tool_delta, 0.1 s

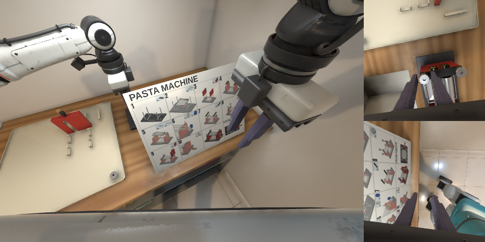R 136 261 158, 0 100 0, 33 0 -94, 37. L -204 375 359, 0 100 0, -40 0 92, 34. Base. Camera 492, 0 80 61, 100 0 0

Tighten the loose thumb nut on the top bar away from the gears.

R500500500 L500500500500500496500 B500500500
